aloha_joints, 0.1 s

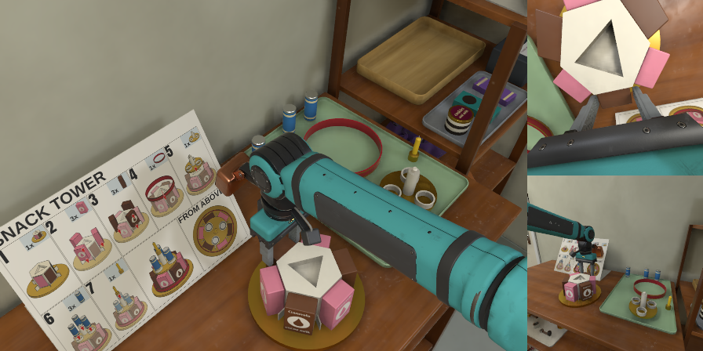R joints 1 6 99 0 75 -6, 710 -9 98, 0 0 -100, -10 100 0, 61. Camera 305 364 918, 51 -42 -75, -64 -77 -1
[0.012, 0.102, 1.737, -0.003, 1.303, -0.107, 0.55]

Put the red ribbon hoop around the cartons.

[0.025, 0.094, 1.655, 0.004, 1.389, -0.139, 0.19]
